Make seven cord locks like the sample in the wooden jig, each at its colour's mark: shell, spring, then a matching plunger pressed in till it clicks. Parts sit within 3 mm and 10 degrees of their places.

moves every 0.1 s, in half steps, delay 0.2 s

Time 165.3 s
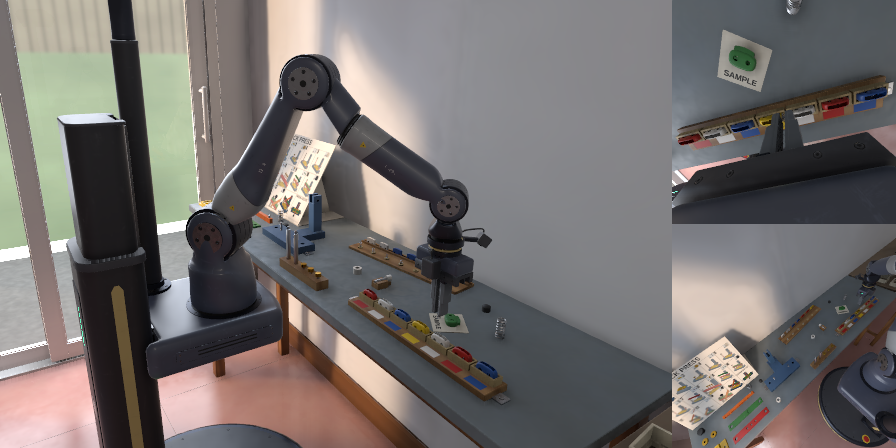C518 R556621477501600501556500417006e490512495

R499514497
hold
hold
hold
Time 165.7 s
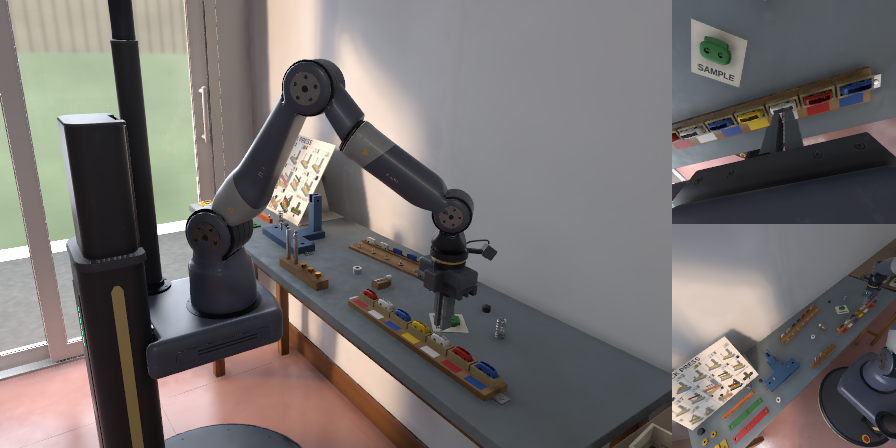C518 R555623471500600500555500416006e492514491

hold
hold
hold
R499500502
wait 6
R500508500501500498500
R499518502
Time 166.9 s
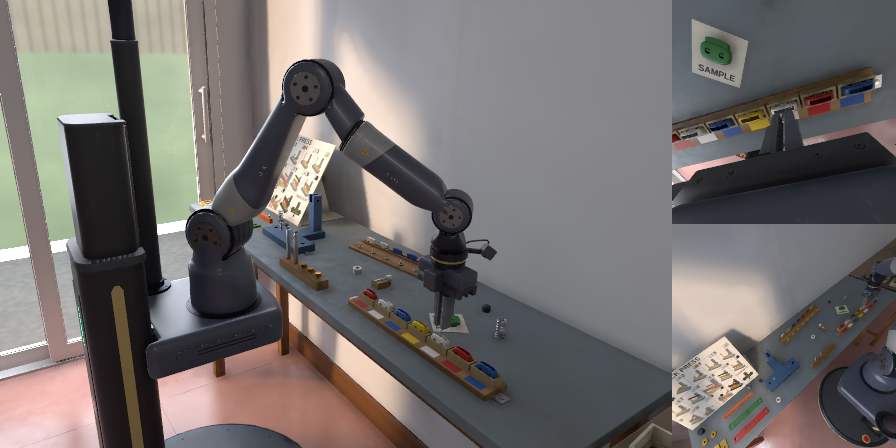C518 R555623471500600500555500416006e492514491

R499520502
R500516500
R498512499
R498510499
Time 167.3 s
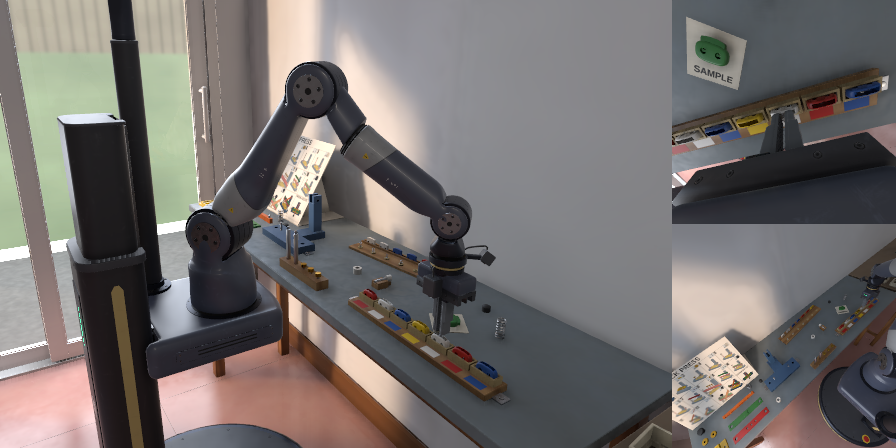C518 R556627471501600500555500416006e493515491

R500508500
R500506500
hold
hold
